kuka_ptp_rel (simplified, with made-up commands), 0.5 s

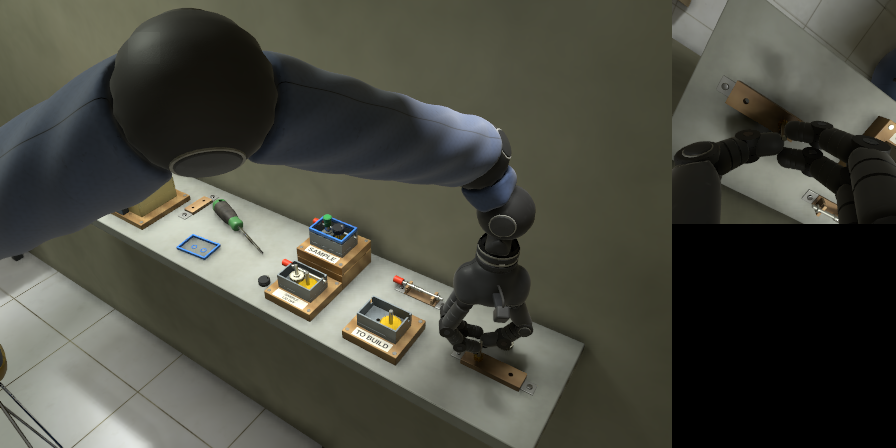R joints -26 126 -9 88 -52 34 -14, 624 -820 40, -2 2 -100, -50 87 2, 0, tips 0 -12 159, 15 10 161, -15 4 158. Torso joints 614. Base. Camera 0 -1021 758, 63 49 -60, 59 -81 -4

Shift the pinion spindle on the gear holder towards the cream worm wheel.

GRIP(12.3)
SET_thumb({thumb_x 0.0, thumb_y -9.2, thumb_z 0.3})
SET_index({index_x 0.0, index_y 10.8, index_z 1.0})
SET_middle({middle_x 0.0, middle_y 12.8, middle_z 1.3})
